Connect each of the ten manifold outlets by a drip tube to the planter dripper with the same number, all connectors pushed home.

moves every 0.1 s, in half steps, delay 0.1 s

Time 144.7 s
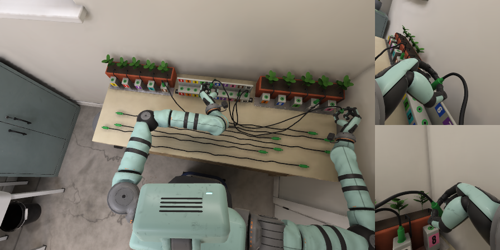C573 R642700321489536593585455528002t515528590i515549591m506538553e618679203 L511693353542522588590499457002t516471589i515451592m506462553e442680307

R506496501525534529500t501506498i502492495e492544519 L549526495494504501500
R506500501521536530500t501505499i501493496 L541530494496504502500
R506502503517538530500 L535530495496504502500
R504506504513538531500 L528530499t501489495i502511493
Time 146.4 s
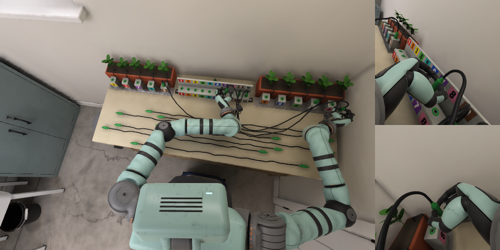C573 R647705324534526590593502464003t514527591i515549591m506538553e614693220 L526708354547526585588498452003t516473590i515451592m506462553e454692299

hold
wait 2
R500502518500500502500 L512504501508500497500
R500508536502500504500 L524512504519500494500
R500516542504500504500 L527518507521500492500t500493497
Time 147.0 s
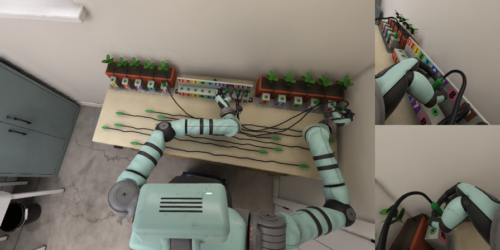C573 R647705327534526590593503464003t514527591i515549591m506538553e613695224 L528709355547521586588499452003t516473590i515451592m506462553e458694297

R500518540t502508497i502492496 L525520507521500492500t500492497i502508496
R499514528502500500500t502507497 L518518502515502493500t499493497i501507496e532506479
R497510514502500500500t502508497 L508512499509502495500t500492497i501508495e521498488
R496504504t501506498i500493497 L500504498504500498500t500494498i500506496e513500493
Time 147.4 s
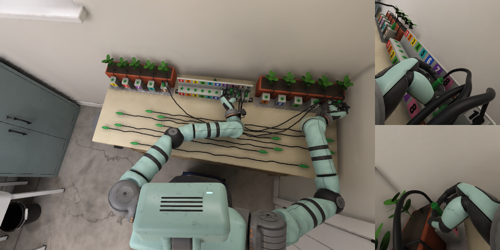C573 R648710335534525591593505464003t515527591i516549591m506538553e609699230 L533713356548508587587501452003t515472590i516451592m506462553e464696292

Li501506497
hold
hold
hold
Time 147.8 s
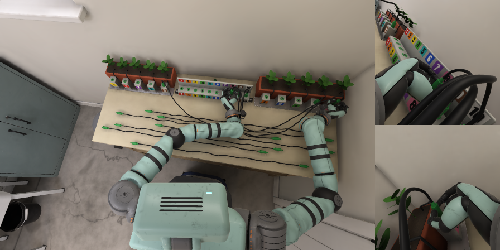C573 R647711335534525591593506464003t515527591i515549592m506538553e609699231 L534714356548507587588501452003t515473590i515451592m506462553e464696292

R498500496 L498502496
R499506494498500500500 L500506496500500498500e513496493
R499508494496500500500 L500506496e513494495
R498506498494500499500 L496504498500500496500e508496497
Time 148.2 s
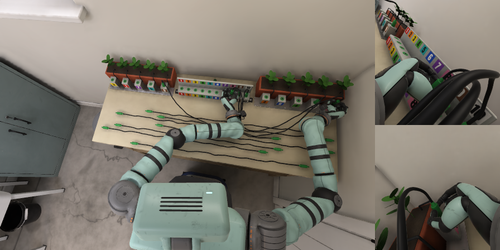C573 R648712335534525591593505464003t515527591i515549592m506538553e609700230 L534715356548506587587501452003t515473590i515451592m506462553e466695291

R498504500492500499500 L496506500498500496500e506496499
R498504502492500499500 L496506500496498498500e506496499
R498506504492500497500 L496506500494498499500e506496499
R500506504t501508497i502492495 L498508502492500499500t500492497i501508496e504496498
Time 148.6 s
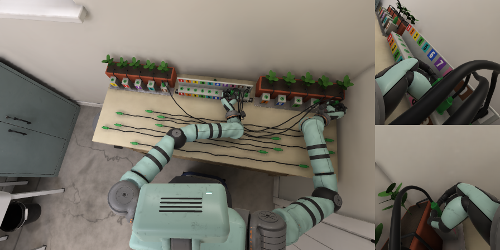C573 R648714335534530589593502464003t516527591i515549592m506538553e609699232 L534717356548506587588498452003t516473590i515451592m506462553e466694292

R500508502498500500500t500509496i502491494 L498508500494500501500t500491496i502509495
R498508500t500511495i502490493 Lt500490495i502510494
Rt500512494i502489493 L498506500498500502500t500488494i502511493
R498506500t500513494i502487492 L498504500t500487494i502512493
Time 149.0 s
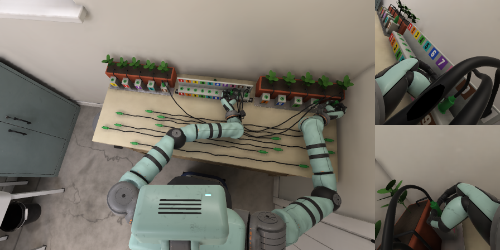C573 R648714335534531589593501464003t516527590i516549591m506538553e609699232 L534717356548509587588497452003t516472590i516451591m506462553e466693292

Rt500513494i503487492 Li502513492
hold
hold
hold
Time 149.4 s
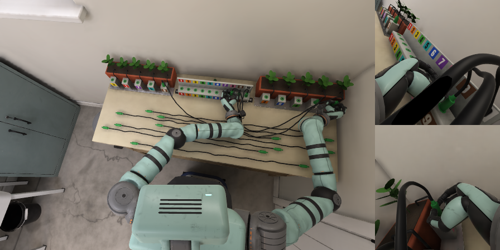C573 R648715335534531589593501464002t517528590i515549591m506538553e609699232 L534718356548510587588497452002t517472590i515452591m506462553e466694292

L496504500500508500500
L496504502500516500500
L496506502498518498500
L496508502498518500500
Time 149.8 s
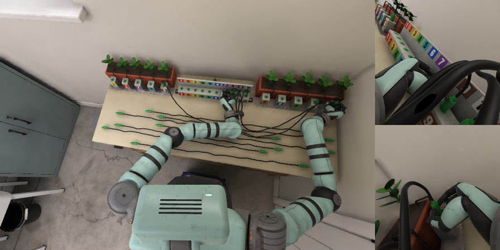C573 R648715335534531589593501464002t516528590i515549591m506538553e609699232 L533718356555510583584497445002t517472590i515452591m506462553e461694295

L498506500500512500500
hold
hold
R498498500t499509496i502489493 L498500498t498490495i502509495
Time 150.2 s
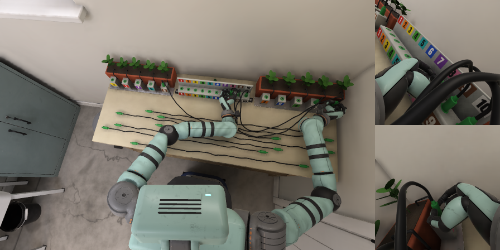C573 R648715335534531589593501464002t516528590i515549591m506538553e609699232 L533718357560510579580497440002t518472590i515452591m506462553e458695296

R498496498t500503499i501496498 L498496498t499496499i500503499
Rt500499500i499500500 Lt500501500i500499500
R500494498t500499500i496502500 Lt500501500
Rt500499500i498502500 Lt500502500i500499500
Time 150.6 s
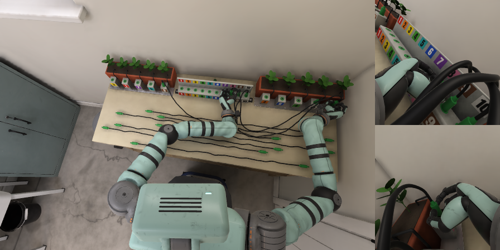C573 R648715335534532589593501464004t517526590i516549592m506538553e609699231 L533718357560511579580497440004t518474591i515451591m506462553e457695297

Rt500498500i499503500 Lt500502500i500498500
Rt499496501i499504500 Lt500504500i500496500
L496496498i499496499
Rt499498500i499503500m500499502 Lt499502500i499497500m500501503
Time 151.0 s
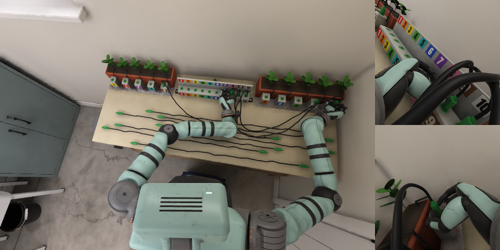C573 R648715335534531589593502464009t516523591i515553591m506538553e609699231 L534718357560510579580497440009t518477591i515448591m506462553e457695297

Rt499501499i500502500m500499505 Lt498500500i500498501m500501506
Rt499501499 Lt497499500m500502506
Rm500500505 Li500499501m500501506
Rt499500500m500500505
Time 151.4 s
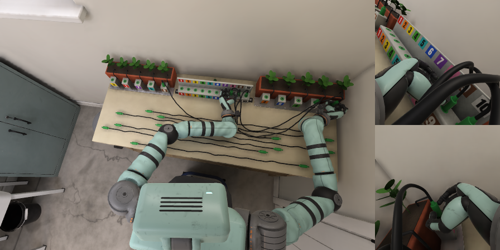C573 R648714335534531589593501464010t515523590i515555592m506537557e609699231 L533718357560510579580497440010t516477591i515445592m506464558e457695297

Lm500499503
hold
hold
R496484498m500500501
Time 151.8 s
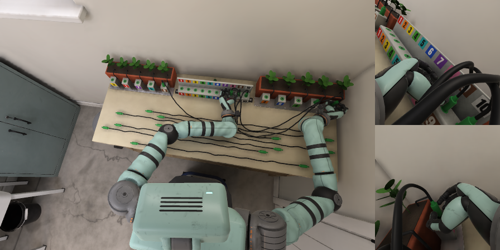C573 R648714335534531589593501464010t514523590i515556592m506537562e609699231 L533718357560510579580497440010t515477591i515445592m506463562e457695297

R496472498
R498474498
R498482498
hold
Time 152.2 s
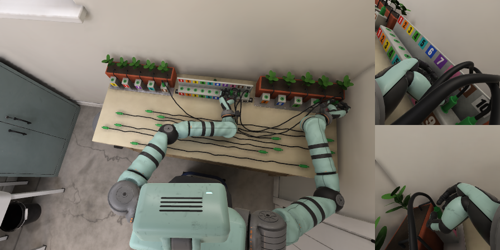C573 R648710335534531589593502464010t514523590i515556592m506537562e610697231 L533718357560510579580497440010t515477591i515445592m506463562e457695297

hold
Rt500503500i500497500
Rt500505500i500495500
R496494498
Ri500495500
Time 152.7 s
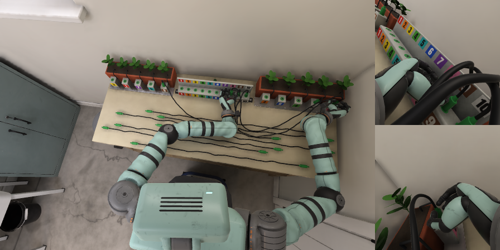C573 R648710335534531589593502464005t514527590i515552592m506537562e610697231 L533718357560510579580497440010t515477591i515445592m506463562e457695297

Ri500495500
Rt500501500i500495500
Rt500502500i501495500
Rt500503500i501495499
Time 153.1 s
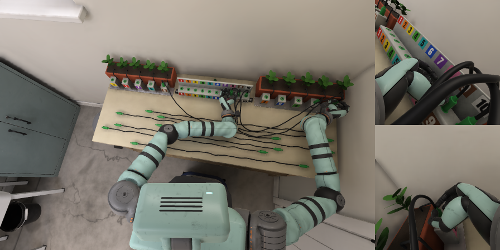C573 R648710335534531589593501464001t514528590i515547592m506537562e610697231 L533718357560510579580497440010t515477591i515445592m506463562e457695297

Rt500499500i500499500
Rt501506497i501494496m500500499
Rt501512494i502489493m500500497
Rt502516491i503486490
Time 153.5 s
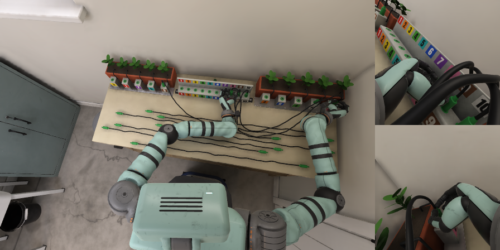C573 R648710335534531589593501464000t515530590i516544591m506537561e610697231 L533718357560510579580497440010t515477591i515445592m506463562e457695297

R498496498t502515492m500500497
Ri503486491m500500497
hold
Rm500500497
Rt502515492
hold
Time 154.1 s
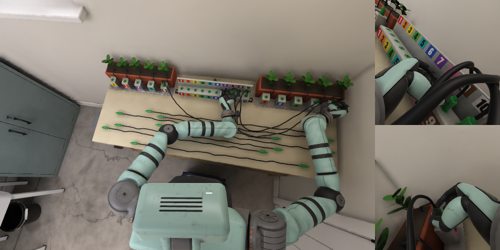C573 R648710335534531589593501464000t515530590i516544592m506537555e610697231 L533718357560510579580497440010t515477591i515445592m506463562e457695297

Ri503486490m500500498
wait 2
R496500502m500501498
R496504504
R498512502
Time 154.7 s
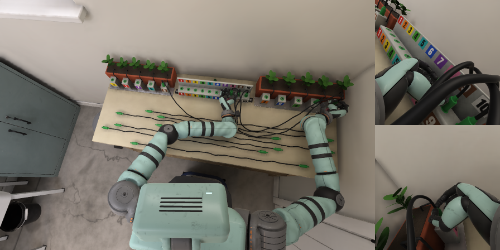C573 R648710335534531589593501464000t515531590i516544592m506538553e610697232 L533718356560510579580497440010t515477591i515445592m506463562e457695297

R500520500
R500526500
R502532502
R504532504
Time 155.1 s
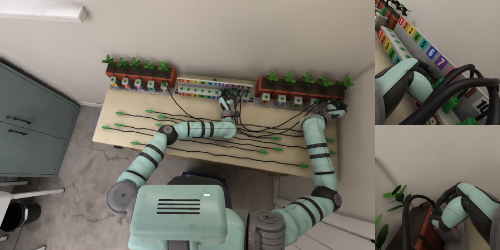C573 R648712335534531589593501464000t516531589i516544591m506538553e609699232 L533718356560510579580497440010t515477591i515445592m506463562e458695296

R506526505
R502526502
R500524500
R498512500t500510496i501492495m500499502
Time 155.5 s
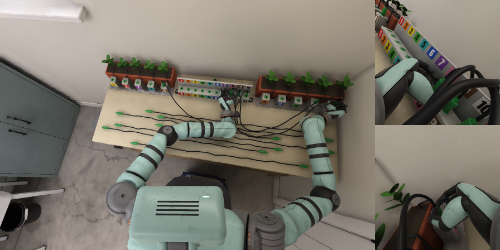C573 R648712335534531589593501464000t516531589i516544591m506538553e608699233 L533718356560510579580497440010t515477591i515445592m506463562e458695296

R498502500t499500499i499503499m500498506
R498496500t499494502i499510501m499499506
R496492500t498492502i498511501m499500505
R496490496t498492502i497511501m500501505
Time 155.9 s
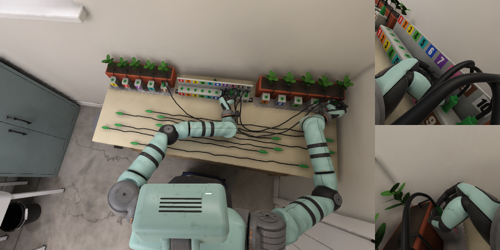C573 R648712336534532588593502464005t515526590i516552591m505536559e609699232 L534718357560511579580497440010t515477591i515445592m506463562e458695296

R495488493t499496500i499504500m500500504
Rt500499500
Rt500501500
Ri500499500
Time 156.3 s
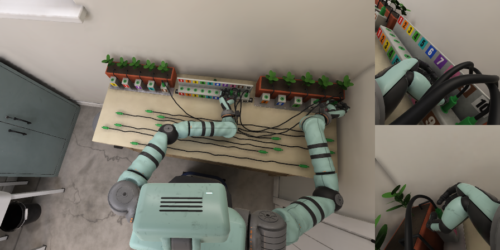C573 R647711335534531589593501464011t514523591i514556591m505536562e609698231 L533718356560510579580497440010t515477591i515445592m506463562e457695297

hold
R498496498 L498496498
L496486498
L496476498e499486508
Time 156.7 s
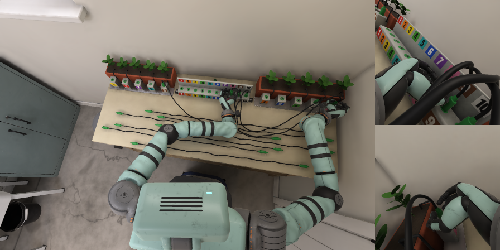C573 R648711335534531589593502464010t514523591i514556591m505536562e609698231 L533717357560510579580497440010t515477591i515445592m506463562e457694297

L498478498e501486506
L498486498
L496490498
hold
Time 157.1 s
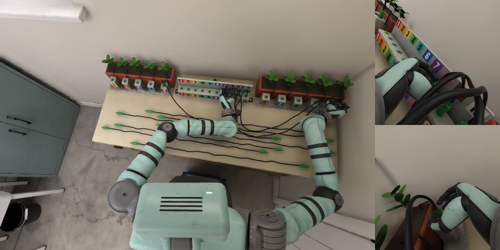C573 R648711335534531589593501464010t514523591i514556591m505536562e609698231 L533714356560510579580497440010t515477591i515445592m506463562e457692298

hold
Lt500497500i500503500
L498496498t500495500i501505500
Li501505500
Li501505500
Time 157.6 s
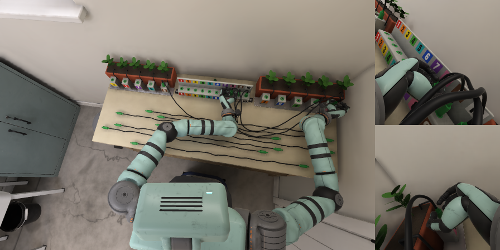C573 R648711335534531589593501464010t514523591i514556591m505536562e609698231 L533714356560510579580497440004t515473591i515449592m506463562e457692298

Lt500498500i500505500
Li500505500
Lt499498500i500505500
Lt499497500
